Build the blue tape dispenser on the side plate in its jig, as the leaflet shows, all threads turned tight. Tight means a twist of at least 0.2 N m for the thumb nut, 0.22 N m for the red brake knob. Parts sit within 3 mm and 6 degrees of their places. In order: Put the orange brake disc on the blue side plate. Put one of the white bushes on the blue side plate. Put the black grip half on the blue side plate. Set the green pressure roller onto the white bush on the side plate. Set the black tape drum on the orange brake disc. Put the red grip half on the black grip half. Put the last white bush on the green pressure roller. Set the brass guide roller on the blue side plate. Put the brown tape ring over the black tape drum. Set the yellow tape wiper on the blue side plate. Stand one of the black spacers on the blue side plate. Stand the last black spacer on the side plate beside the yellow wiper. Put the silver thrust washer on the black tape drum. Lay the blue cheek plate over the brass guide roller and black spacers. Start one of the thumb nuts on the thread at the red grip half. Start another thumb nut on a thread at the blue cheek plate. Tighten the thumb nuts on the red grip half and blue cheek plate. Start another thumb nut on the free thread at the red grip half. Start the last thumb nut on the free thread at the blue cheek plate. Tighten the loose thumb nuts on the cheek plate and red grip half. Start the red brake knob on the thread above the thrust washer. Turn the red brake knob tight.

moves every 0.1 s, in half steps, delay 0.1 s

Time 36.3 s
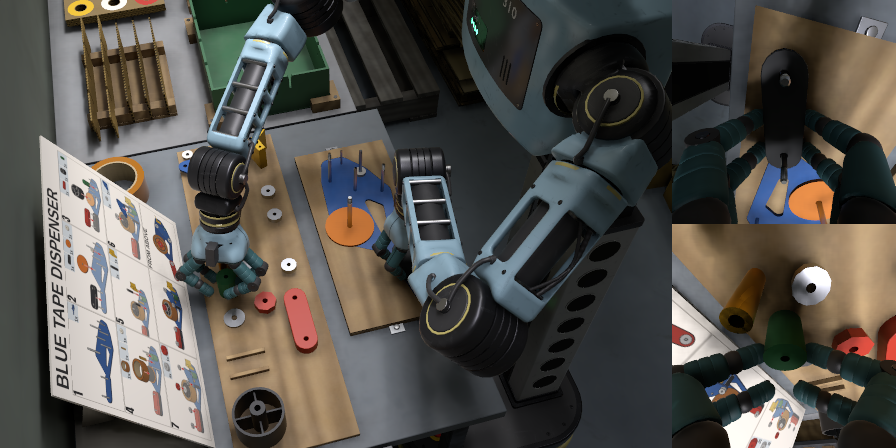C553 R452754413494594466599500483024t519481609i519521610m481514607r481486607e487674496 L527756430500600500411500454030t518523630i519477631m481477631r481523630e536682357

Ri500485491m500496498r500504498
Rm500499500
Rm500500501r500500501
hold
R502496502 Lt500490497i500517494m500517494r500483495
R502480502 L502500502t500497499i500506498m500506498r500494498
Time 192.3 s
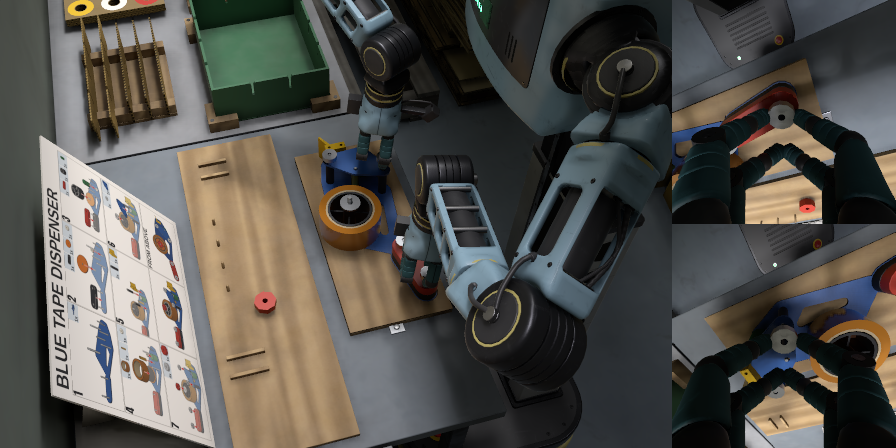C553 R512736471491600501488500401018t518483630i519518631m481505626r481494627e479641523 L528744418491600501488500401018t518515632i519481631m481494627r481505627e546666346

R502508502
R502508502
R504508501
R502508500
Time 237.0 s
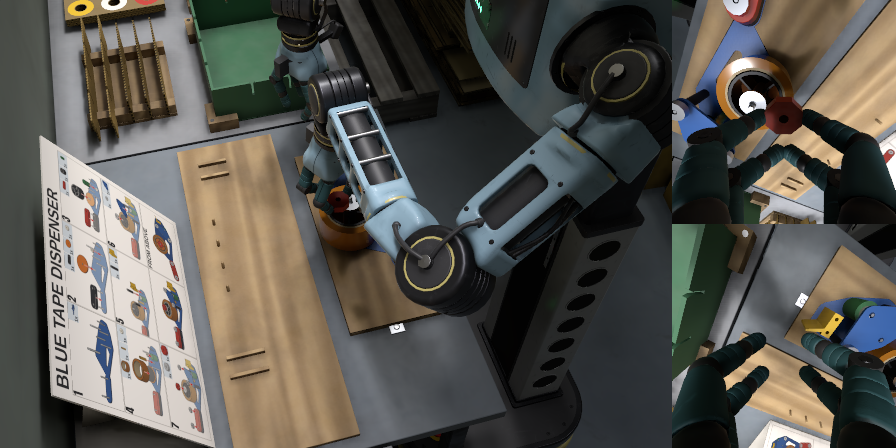C553 R482730497500600500571500430032t519476631i519524631m481523631r481477631e513664566 L495729446493600505441500419027t519521630i519478631m481494626r481506626e530679373

L515514521502424500500
L509524509
L504522501500488500500
hold
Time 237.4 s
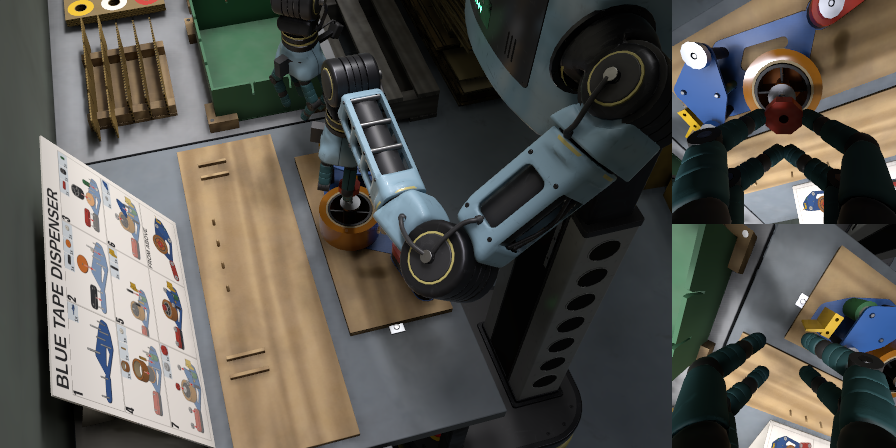C553 R482730497500600500571500430032t519476631i519524631m481523631r481477631e513664566 L498731451491600501487500401027t519521630i519478631m481494626r481506626e532684380

hold
hold
hold
L504502501
L506506501
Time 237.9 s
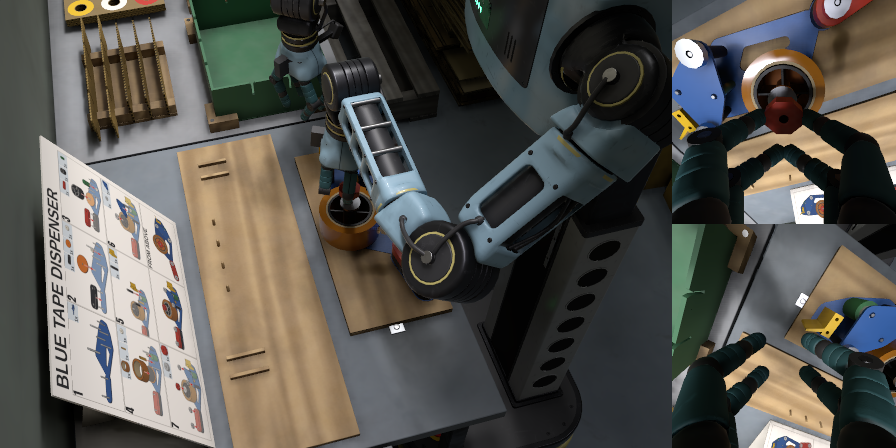C553 R482730497500600500571500430032t519476631i519524631m481523631r481477631e513664566 L498732451491600501488500401027t519521630i519478631m481494626r481506626e532685380

L506508501
L504508499
L502508498
L502510498
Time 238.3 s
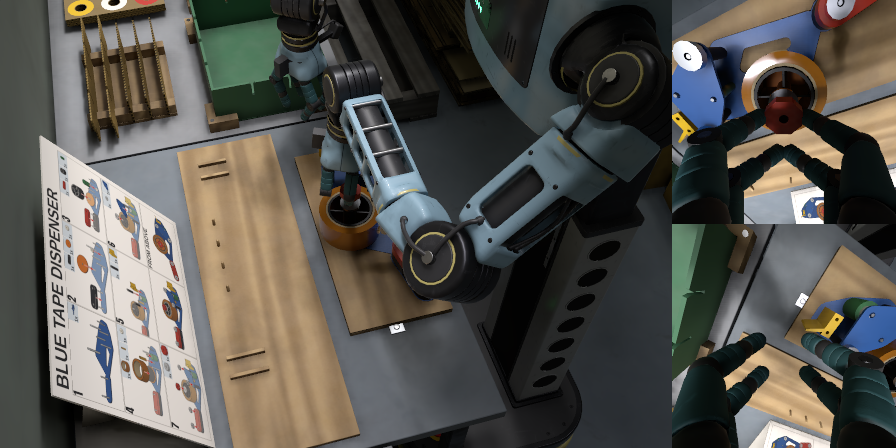C553 R482730497500600500571500430032t519476631i519524631m481523631r481477631e513664566 L498734451491600501488500401027t519521630i519478631m481494626r481506626e533685380

L502510498
L502508498
hold
hold
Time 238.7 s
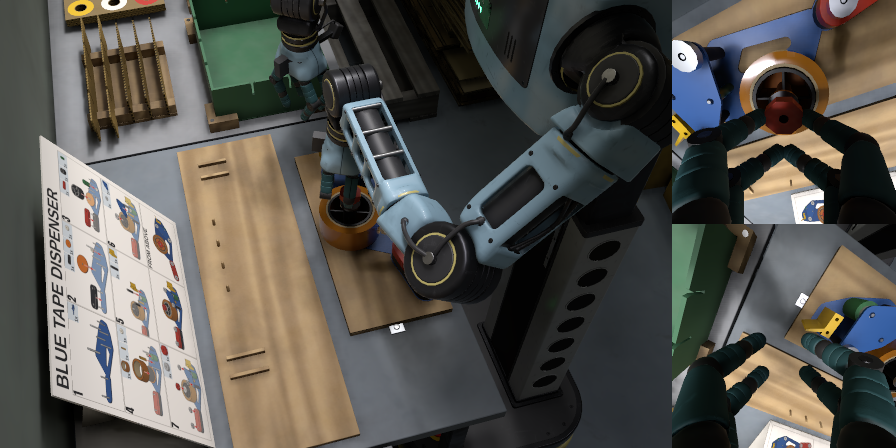C553 R482730497500600500571500430032t519476631i519524631m481523631r481477631e513664566 L498735451491600501488500401027t519521630i519478631m481494626r481506626e533685380

hold
L502502498
L502504498
L502506498
L504506499500502500500
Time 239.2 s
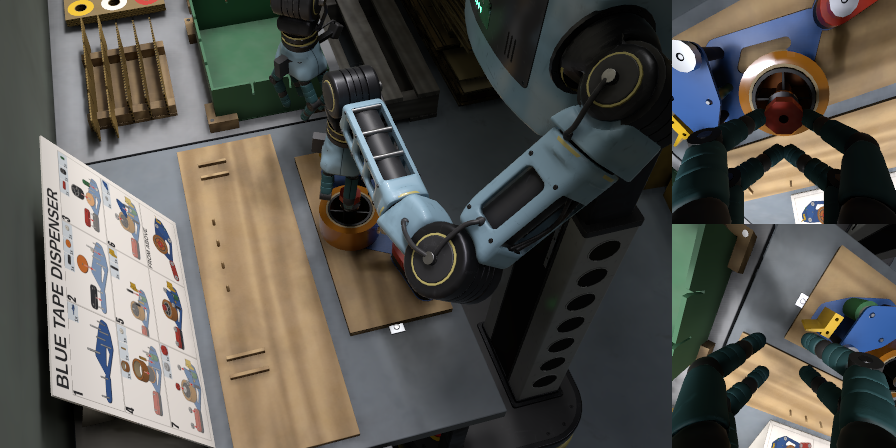C553 R482730497500600500571500430032t519476631i519524631m481523631r481477631e513664566 L498736451491600501488500401027t519521630i519478631m481494626r481506626e533686380

L504504501500512500500
L504500503500528500500
L507500509500568502500
L510500514500606502500
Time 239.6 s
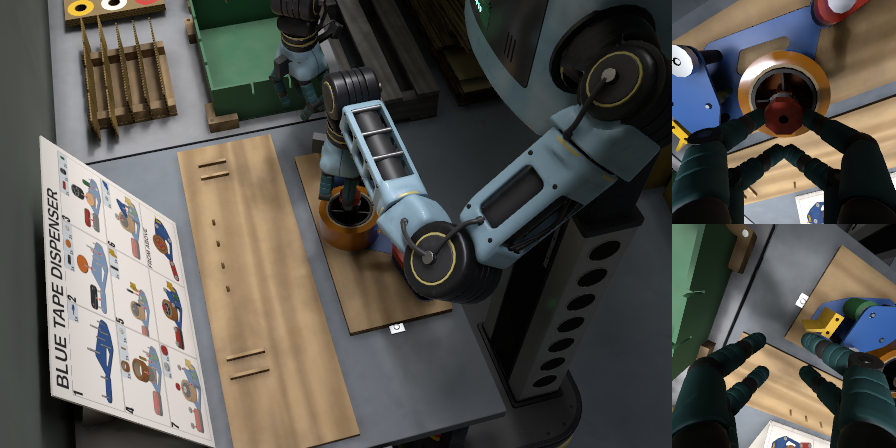C553 R482730497500600500571500430032t519476631i519524631m481523631r481477631e513664566 L498737451492600502482500402027t519521630i519478631m481494626r481506626e533685380

L514502514500632500500
L518502513500640500500
L521502509500642500500
L523502506500644500500
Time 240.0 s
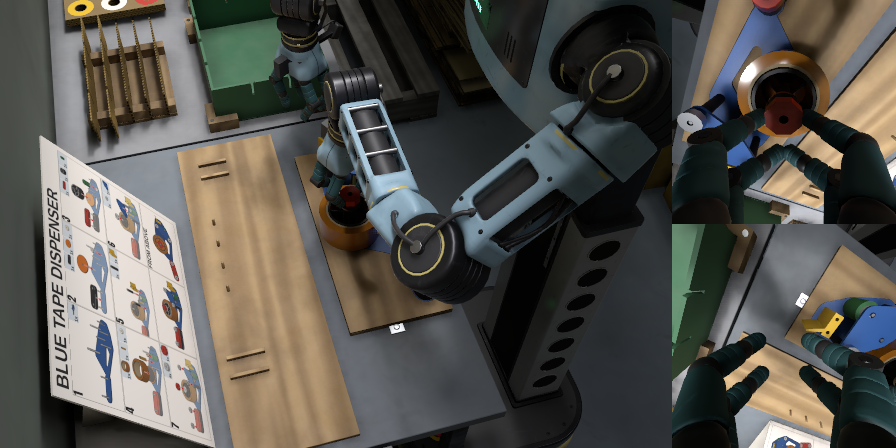C553 R482730497500600500571500430032t519476631i519524631m481523631r481477631e513664566 L500737454494600507422500437027t519521630i519478631m481494626r481506626e528680378

L524502502500644500500
L525502498500644500500
L524502492500644500500
L522502487500644500500
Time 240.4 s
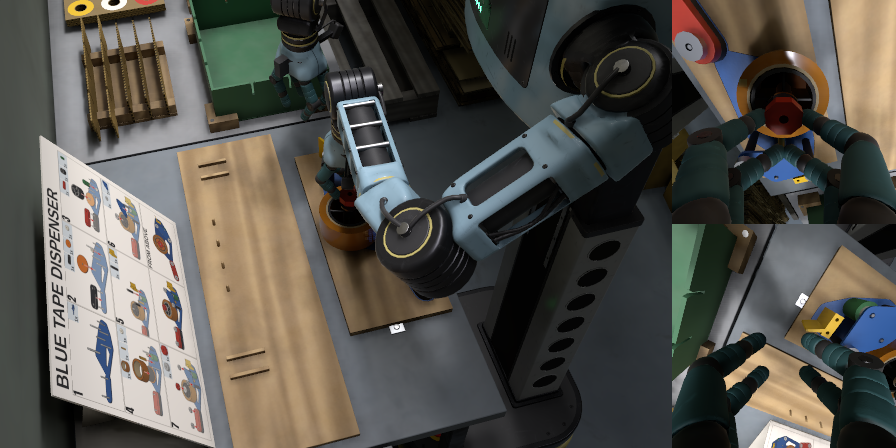C553 R482730497500600500571500430032t519476631i519524631m481523631r481477631e513664566 L503737455501600508402500519027t519521630i519478631m481494626r481506626e524673377

L519502485500644500500
L515502482500644500500
L511502480500644500500
L508502477500644500500
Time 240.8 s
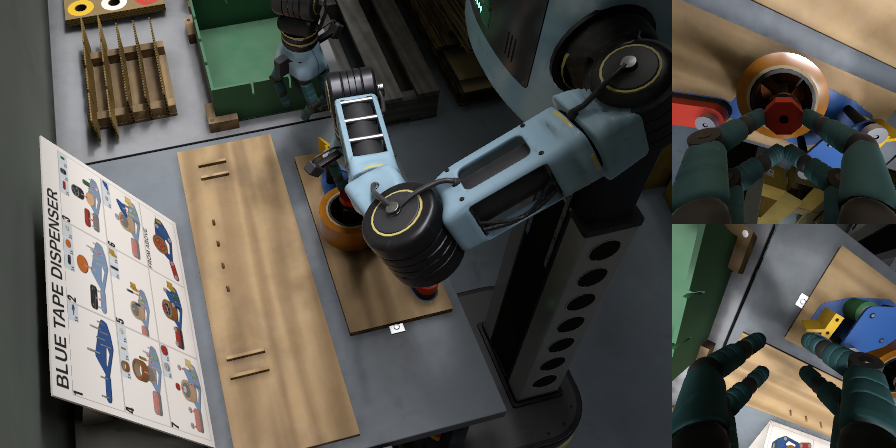C553 R482730497500600500571500430032t519476631i519524631m481523631r481477631e513664566 L507737453507600504451500587027t519521630i519478631m481494626r481506626e520667377

L502502476498644500500
L498502477498644500500
L493502479498644500500
L489502482500644498500
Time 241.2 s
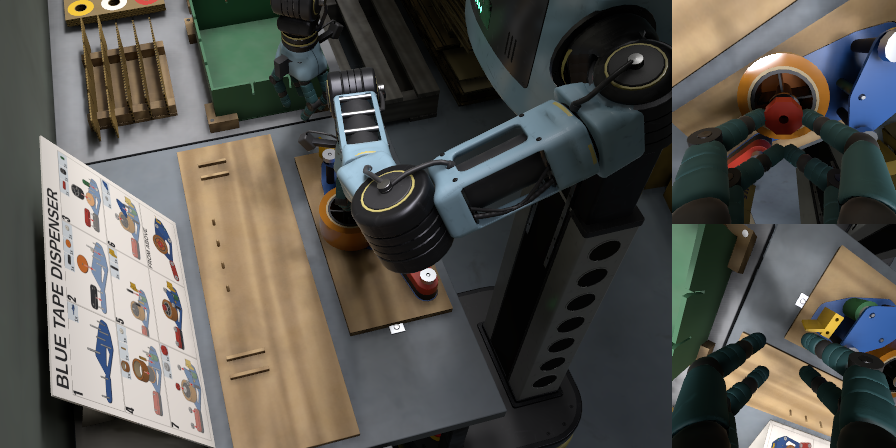C553 R482730497500600500571500430032t519476631i519524631m481523631r481477631e513664566 L507737449507600497535501594027t519521630i519478631m481494626r481506626e516660378

L486502486498644498500
L483502489498644500500
L481500493500644500500
L480500497500644500500
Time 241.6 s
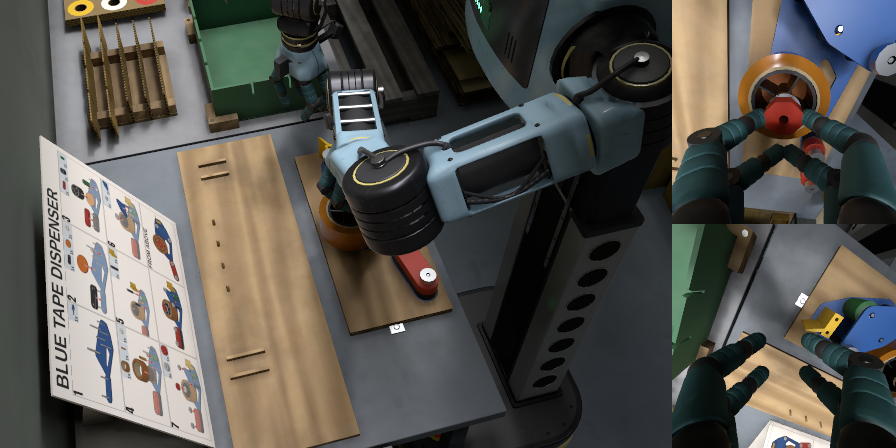C553 R482730497500600500571500430032t519476631i519524631m481523631r481477631e513664566 L504737446502600492594501534027t519521630i519478631m481494626r481506626e514654380

L481502503498644500500
L483502507498644502500
L486500512500644500500
L488500512500636500500
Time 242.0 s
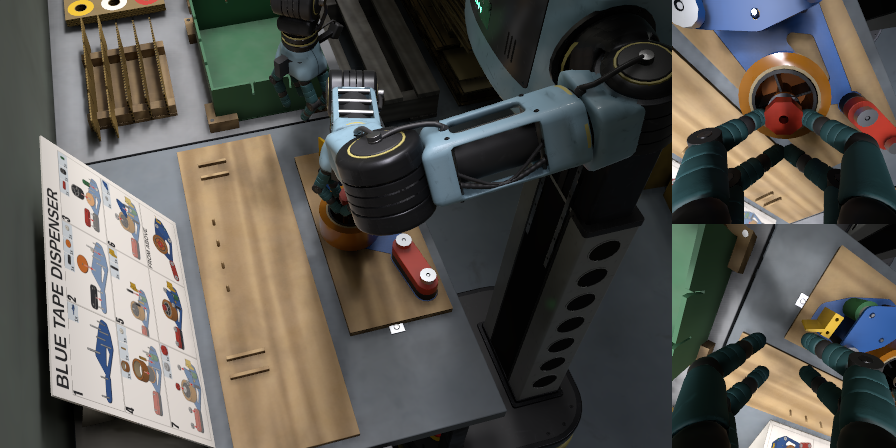C553 R482730497500600500571500430032t519476631i519524631m481523631r481477631e513664566 L500737446495600493587500450027t519521630i519478631m481494626r481506626e512649382

L494500511500596500500
hold
hold
hold
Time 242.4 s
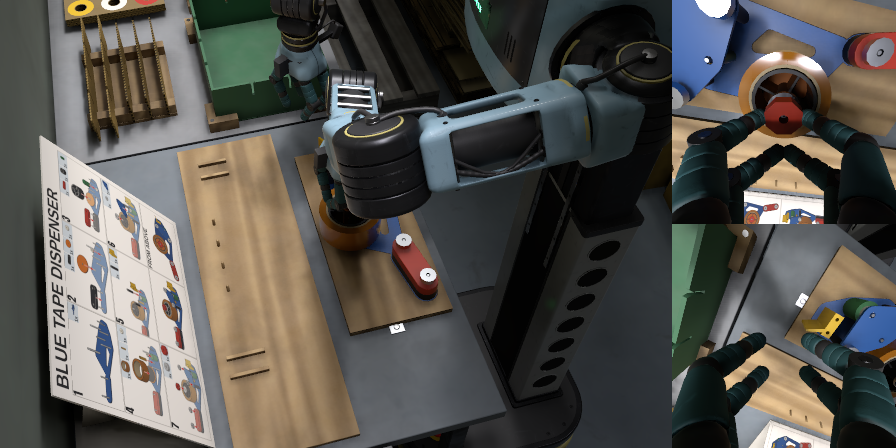C553 R482730497500600500571500430032t519476631i519524631m481523631r481477631e513664566 L498737448492600497541500409027t519521630i519478631m481494626r481506626e511645384

hold
Lt500488496i500520492m500505497r500495497
Lt500496499i500507498m500502499r500498499
L502500498500494500500t500501500i500499500m500499500r500501500
L505500497500482500500t500503500i500497500m500497500r500503500
L508500491500444500500t500505500i500495500m500495501r500505501
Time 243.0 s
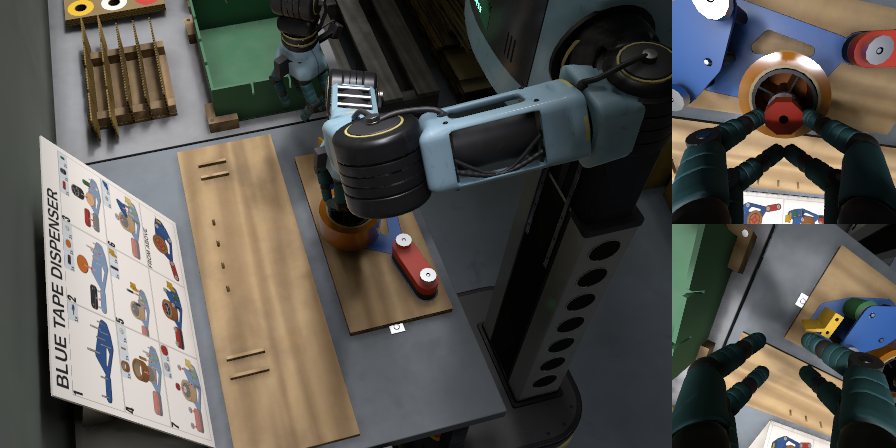C553 R482730497500600500571500430032t519476631i519524631m481523631r481477631e513664566 L498737448492600497542500409030t519523631i519476631m481493626r481507626e511645384

L512500488500404502500t500508500i500492500m500484503r500516503
L516500486500376500500t500506500i500495500m500483504r500517504
L520498487500366500500t500502500i500498500m500485503r500515503
L522498491500362500500m500491502r500509502
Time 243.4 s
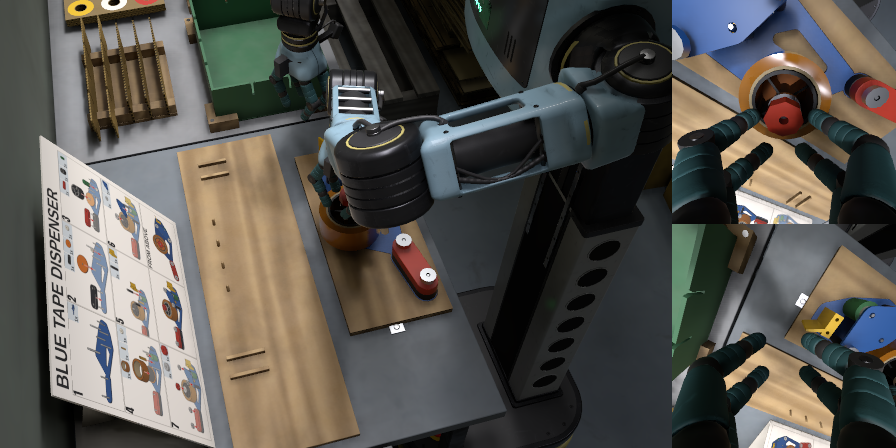C553 R482730497500600500571500430032t519476631i519524631m481523631r481477631e513664566 L500737447495600493584500446044t519530631i519470631m481479630r481522629e511648383

L523498496500362500500i500501500m500494501r500505501
L522500500500360500500r500503501
L522500503500362500500
L519500507500362500500
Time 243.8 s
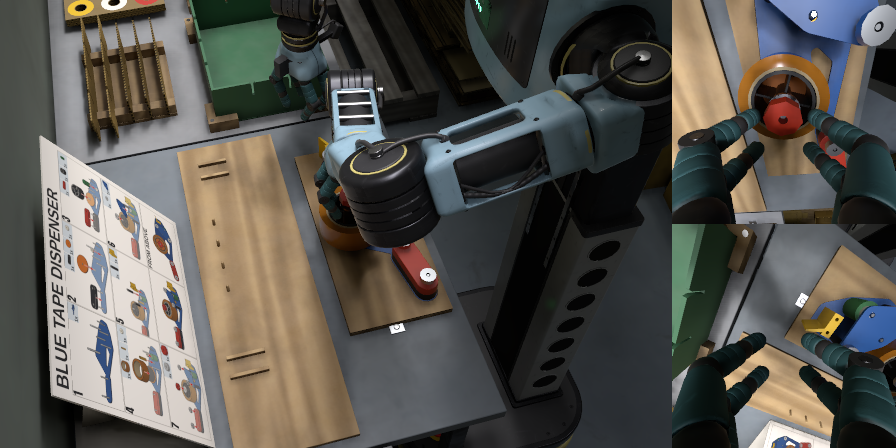C553 R482730497500600500571500430032t519476631i519524631m481523631r481477631e513664566 L504737446502600492597500526043t519529631i519471631m481472631r481528631e513653381

L518500511500362502500
L516500515500360502500
L513500518500360500500
L507498519502362500500
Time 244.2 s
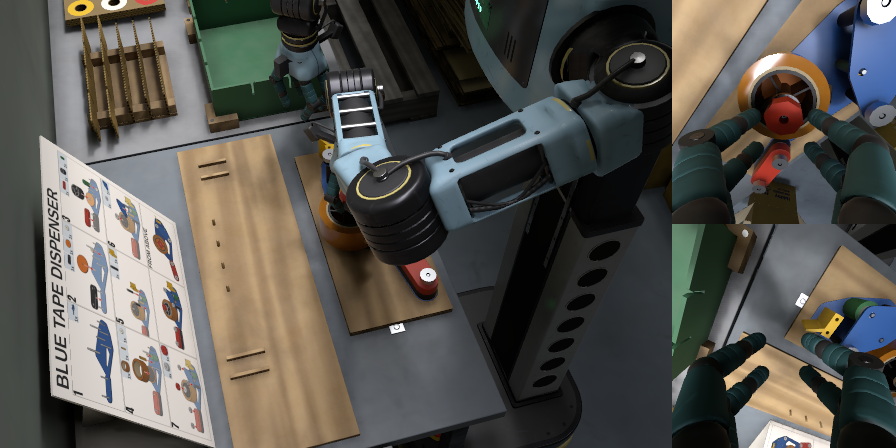C553 R482730497500600500571500430032t519476631i519524631m481523631r481477631e513664566 L507737449507600496545500589042t519529631i519471631m481471631r481529631e515658379

L503500519500362500500
L499498518500362500500
L495500517500362500500
L492498515502362500500
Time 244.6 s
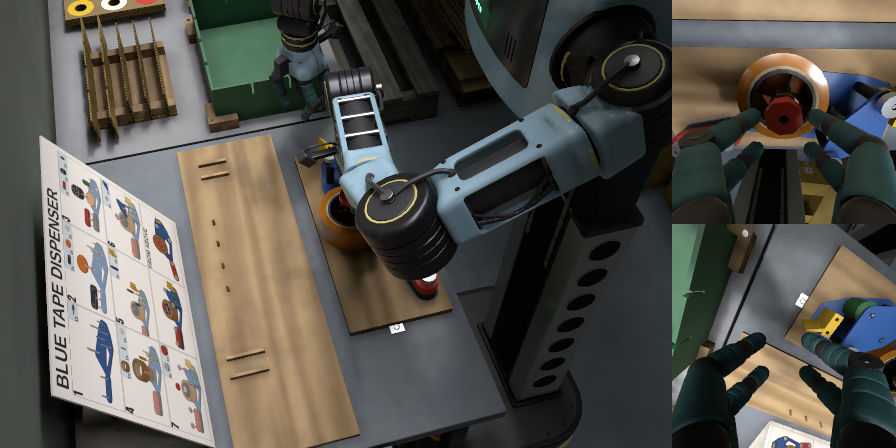C553 R482730497500600500571500430032t519476631i519524631m481523631r481477631e513664566 L507737452508600503463500593042t519529631i519471631m481471631r481529631e518664378

L488500512500362502500e525540496
L487500508500360502500
L485500506500360500500
L484498501502362500500
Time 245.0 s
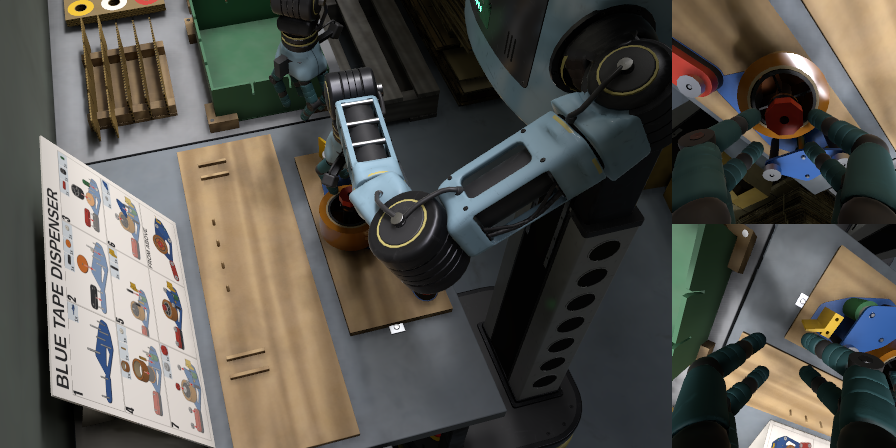C553 R482730497500600500571500430032t519476631i519524631m481523631r481477631e513664566 L504737455503600508406500535042t519529631i519471631m481471631r481529631e522671377

L482498499502362500500
L483500493500362502500
L483500489500360500500
L486500486500362500500
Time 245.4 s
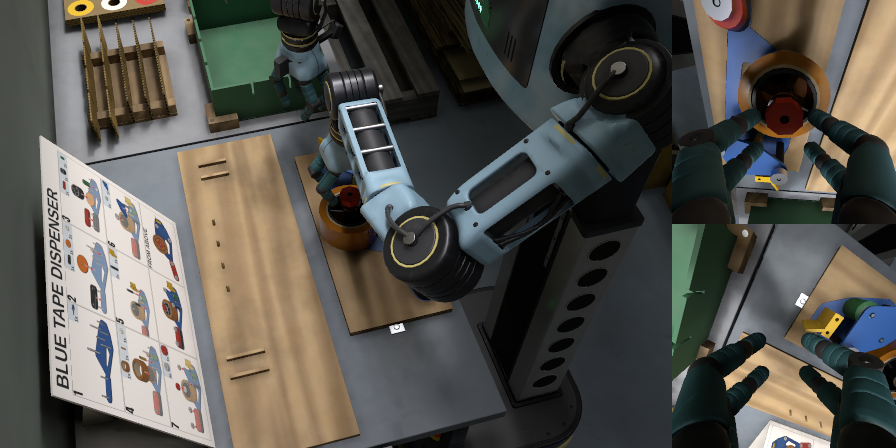C553 R482730497500600500571500430032t519476631i519524631m481523631r481477631e513664566 L501737454496600507411500454042t519529631i519471631m481471631r481529631e527677378

L490500484500368500500
L496500487500408502500
L499500492500452502500
hold
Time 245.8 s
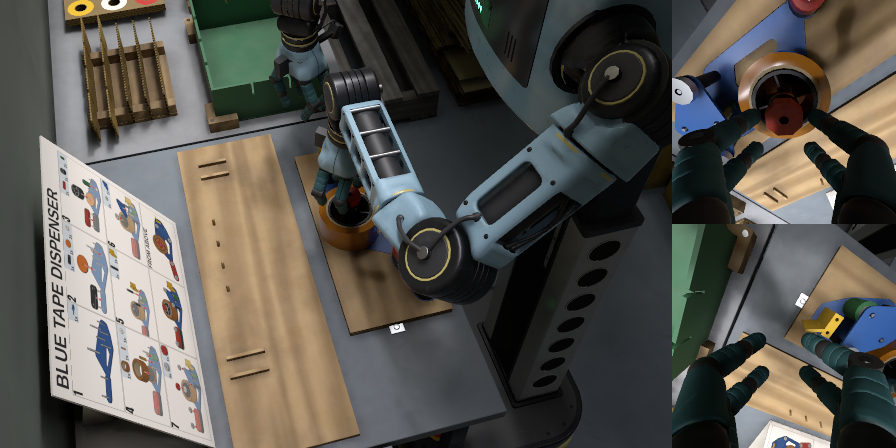C553 R482730497500600500571500430032t519476631i519524631m481523631r481477631e513664566 L498737452492600503462500408042t519529631i519471631m481471631r481529631e531683379

hold
hold
L502498500t500495500i500505500m500505500r500495500
L504498501500502500500t500490500
Lt500494500i500505500r500495500
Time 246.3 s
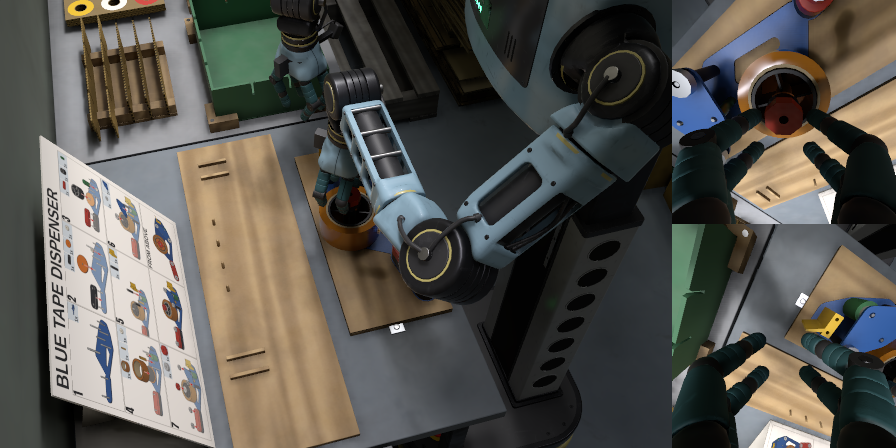C553 R482730497500600500571500430032t519476631i519524631m481523631r481477631e513664566 L498737452491600503465500406038t519527631i519473631m481473631r481527631e532683379

L504500501500504500500t500496500i500505500m500505500r500495500
L502500500500508500500t500501500i500505500m500504500r500495500
L504500503500520500500t499500500i500501500m500502500r500499500
L507500507500558500500t500493498i500509497m500508498r500492497
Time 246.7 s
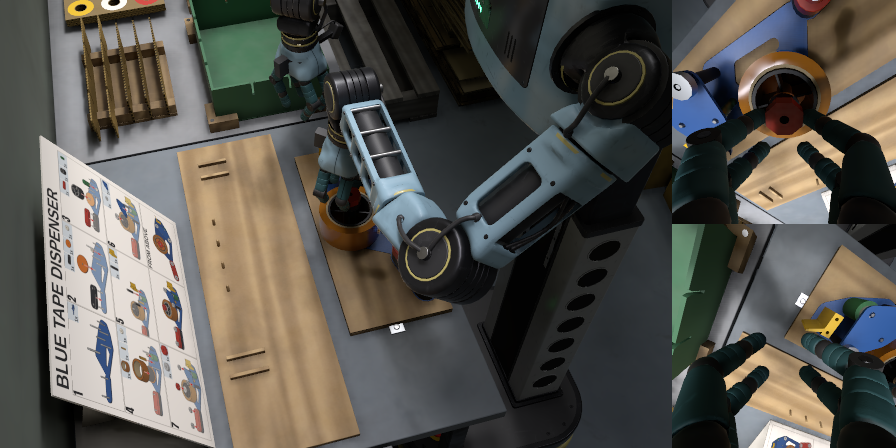C553 R482730497500600500571500430032t519476631i519524631m481523631r481477631e513664566 L498737452492600503462500408031t519524631i519477631m481478631r481521631e531683380

L511500510500598500500t500487496i500518493m500516494r500483493
L515498510500624500500t500482494i500524490m500522491r500478490
L519498509500634500500m500516493r500484493
L521498507500638500500t500483494i500525490r500491496
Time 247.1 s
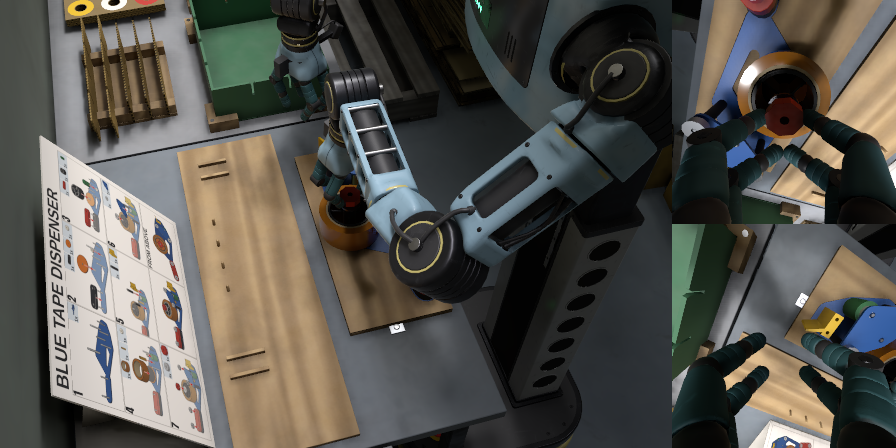C553 R482730497500600500571500430032t519476631i519524631m481523631r481477631e513664566 L500737454495600507418499443028t519522630i519478631m481493626r481506625e528680378

L522498503500638500500m500507497
L522498500500638500500
L523500496500638500500
L522500491500638500500
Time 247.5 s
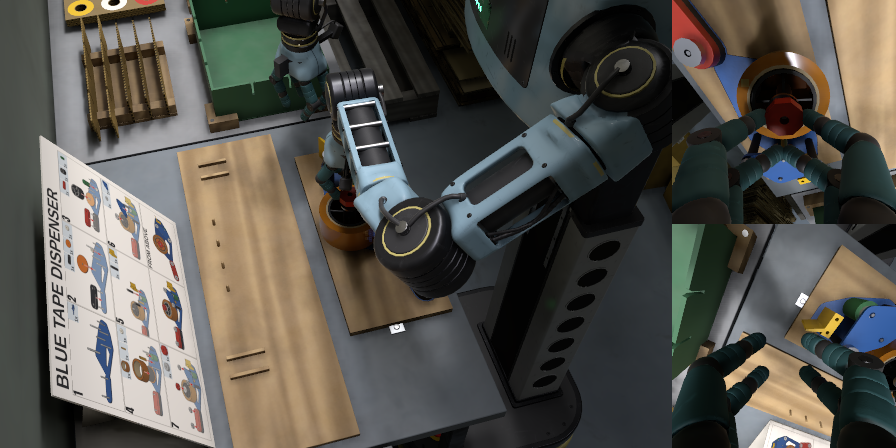C553 R482730497500600500571500430032t519476631i519524631m481523631r481477631e513663566 L504737455501600508403499523027t519522630i519478631m481493626r481505625e524673377

L518500487500638500500
L517500484500638500500
L513500482500640500500
L509500479500640500500
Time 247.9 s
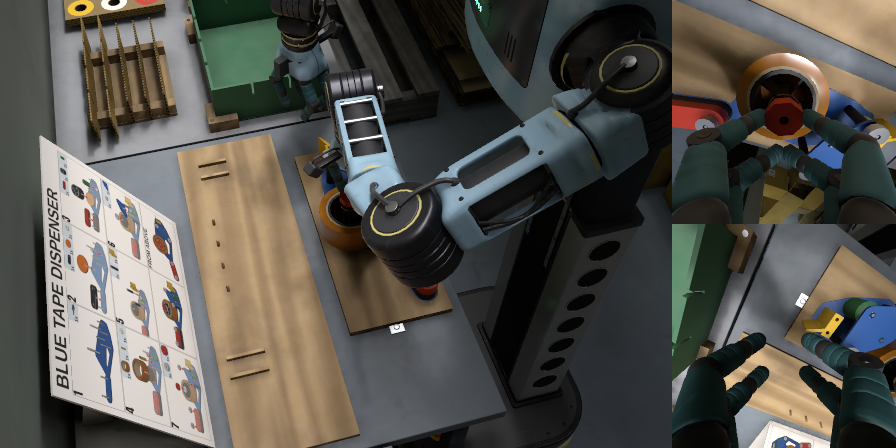C553 R482730497500600500571500430032t519476631i519524631m481523631r481477631e513663566 L507737453507600504452500588027t519522630i519478631m481493626r481505625e520667377

L505500479498638500500
L499500480498638500500
L495500479498638500500
L493500481500638500500
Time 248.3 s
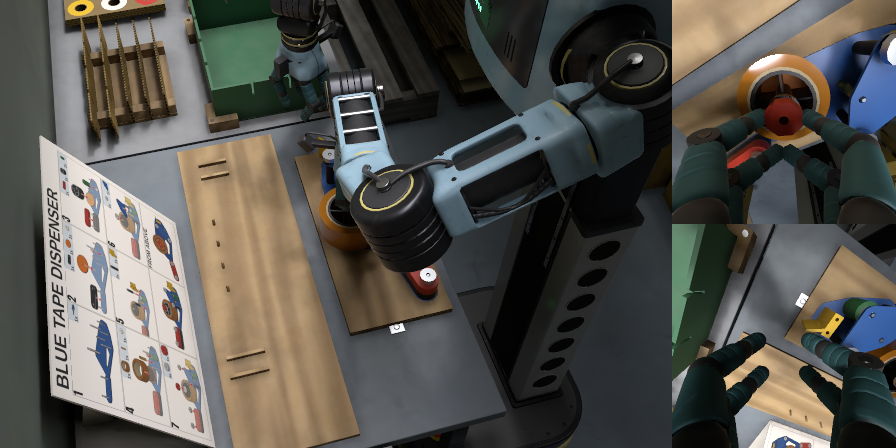C553 R482730497500600500571500430032t519476631i519524631m481523631r481477631e513663566 L507737449507600497533501594027t519521630i519478631m481493626r481505625e517661379

L488500484500638500500
L486500488500638500500
L483500491498640500500
L483500495498640500500
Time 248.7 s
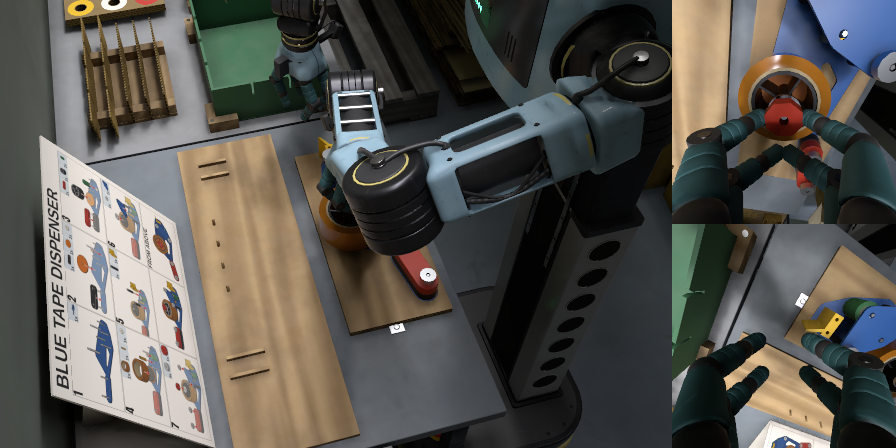C553 R482730497500600500571500430032t519476631i519524631m481523631r481477631e513664566 L504737446502600492592501539027t519522630i519478631m481493626r481505625e514655380

L482500499498638500500
L483500503500638500500
L483500507500638500500
L486500510500638500500
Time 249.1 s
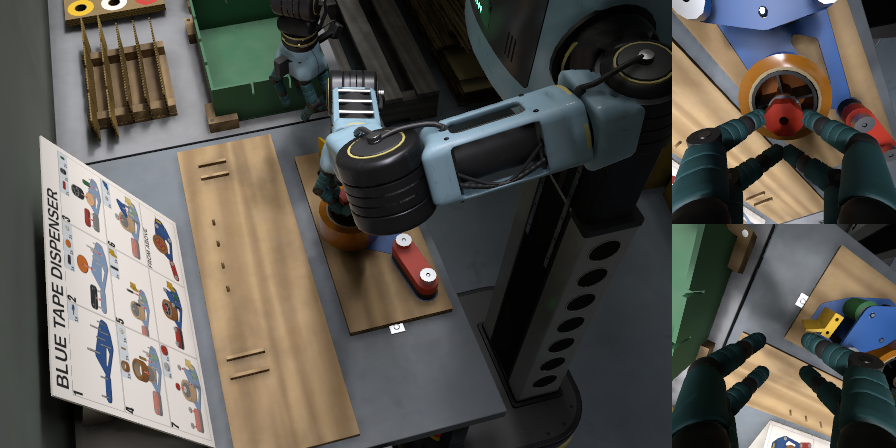C553 R482730497500600500571500430032t519476631i519524631m481523631r481477631e513663566 L501737446496600492590501457027t519522630i519478631m481493626r481505625e512650382

L488500512498630500500
L494500509500592500500
L497500506500548500500
hold
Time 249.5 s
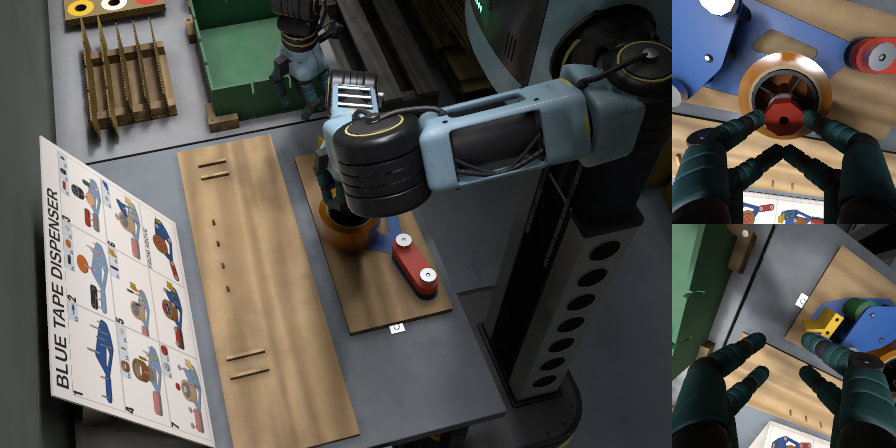C553 R482730497500600500571500430032t519476631i519524631m481523631r481477631e513663566 L499737449492600496543500410027t519522630i519478631m481493626r481505625e511645384

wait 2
L502498498t500488497i500519494m500506498r500495498
L502498498500498500500t500496499i500507498m500502499r500498499
L502498498500494500500t500501500i500499500m500499500r500501500
L505500497500482500500t500503500i500497500m500497500r500503500
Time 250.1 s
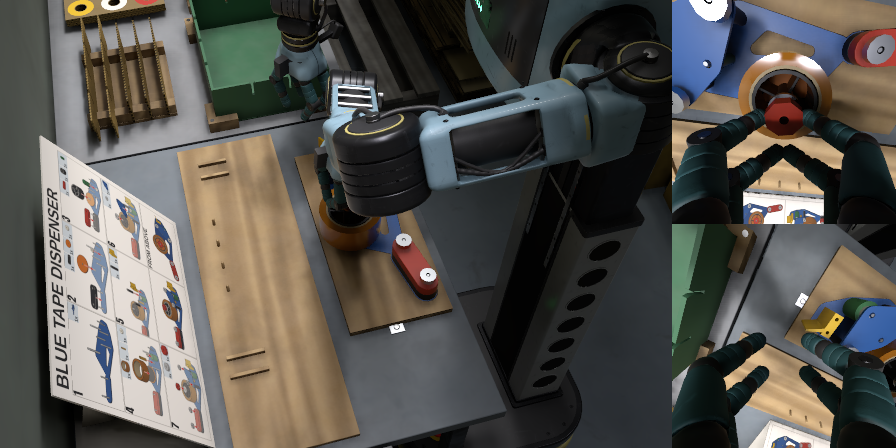C553 R482730497500600500571500430032t519476631i519524631m481523631r481477631e513664566 L498737449492600497540500408028t519522630i519478631m481493626r481506626e511645384

L508500491500444502500t500504500i500495500m500495500r500505500
L512498488500402500500t500508500i500493500m500485503r500515503
L516498486500374500500t500506500i500496500m500484504r500517504
L520498487500362500500t500502500m500485503r500515504
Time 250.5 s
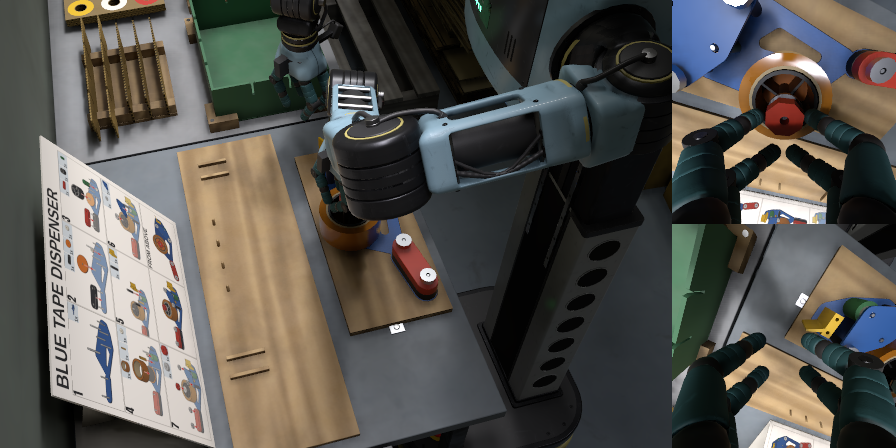C553 R482730497500600500571500430032t519476631i519524631m481523631r481477631e513664566 L499737448493600495564500423038t519527631i519473631m481487627r481512626e511646384

L522500491500360500500m500491502r500510503
L523500496500360500500m500494501r500506502
L522500500500360500500m500497501
L522500503500360500500
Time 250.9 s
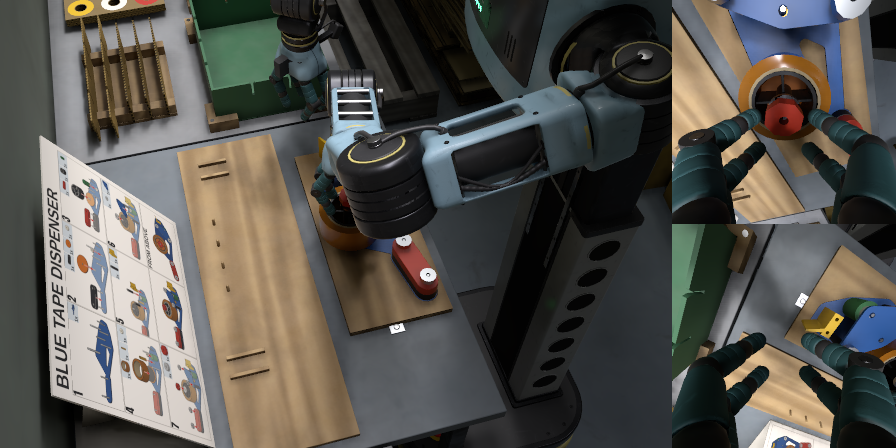C553 R482730497500600500571500430032t519476631i519524631m481523631r481477631e513664566 L502737446500600492600500496042t519530631i519471631m481473630r481527631e513651382

L521498507500358502500
L518500511500358502500r500501500
L516500515500360500500
L511500518502360500500
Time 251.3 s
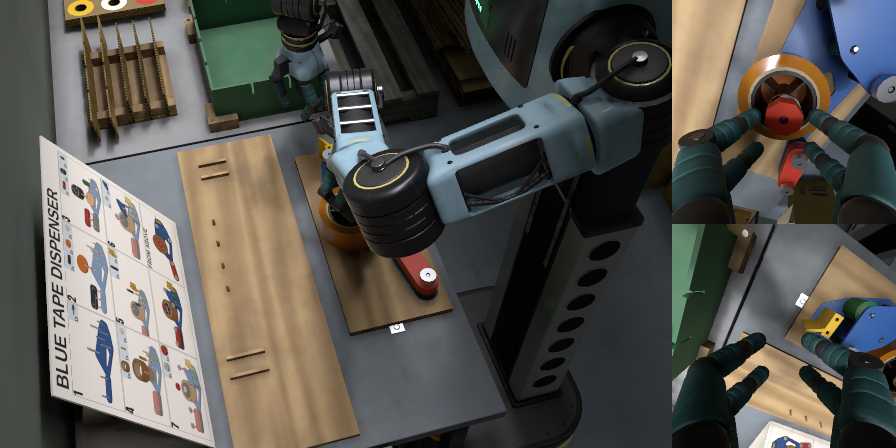C553 R482730497500600500571500430032t519476631i519524631m481523631r481477631e513664566 L506737447506600494568500573042t519530631i519471631m481471631r481528631e515657380

L507498519502360500500
L503498519500360500500
L499498518500360500500
L495500517500360500500
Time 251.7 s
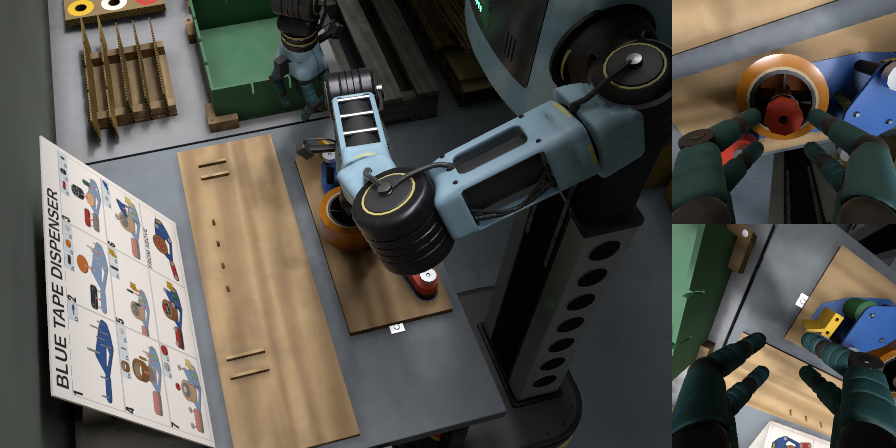C553 R482730497500600500571500430032t519476631i519524631m481523631r481477631e513663566 L507737451508600501490500600042t519530631i519471631m481471631r481529631e517662378

L492500515500358500500
L488500512500358500500
L485498508500358502500
L483500505500360502500e526542500
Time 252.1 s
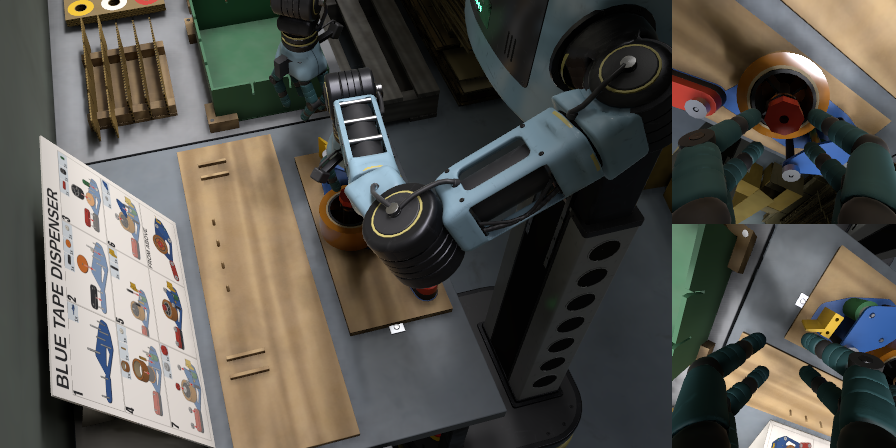C553 R482730497500600500571500430032t519476631i519524631m481523631r481477631e513663566 L505737454505600507419500558042t519530631i519471631m481471631r481529631e521668377

L482500501502360500500
L482500497502360500500
L483498491500360500500
L486500488500360500500
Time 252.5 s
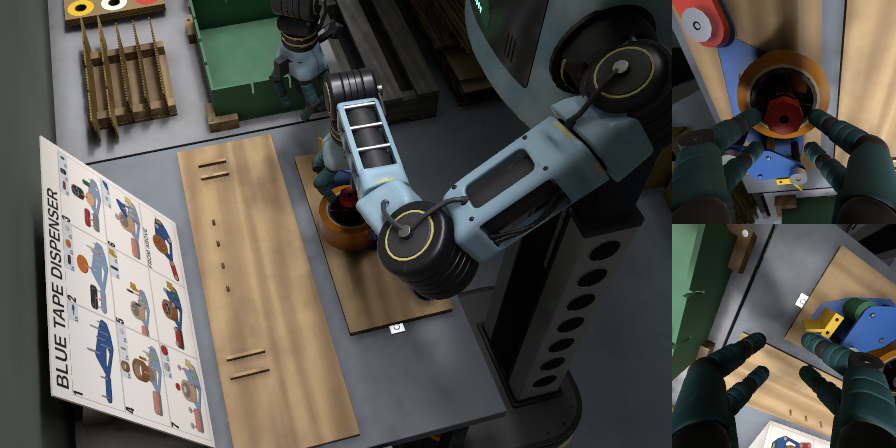C553 R482730497500600500571500430032t519476631i519524631m481523631r481477631e513664566 L502737455498600509403500477042t519530631i519471631m481471631r481529631e525676377

L488500484500360502500
L490500484500366502500
L496498487500406502500
L499500492500452500500
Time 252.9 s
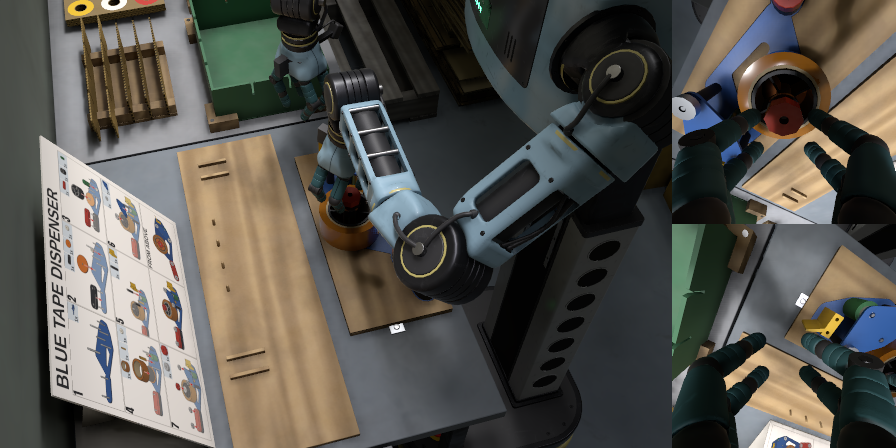C553 R482730497500600500571500430032t519476631i519524631m481523631r481477631e513664566 L499737453492600504452500412042t519530631i519471631m481471631r481529631e530682379

hold
L502500498
hold
Lt500495501i500505500m500505500r500495500
Lt500490501
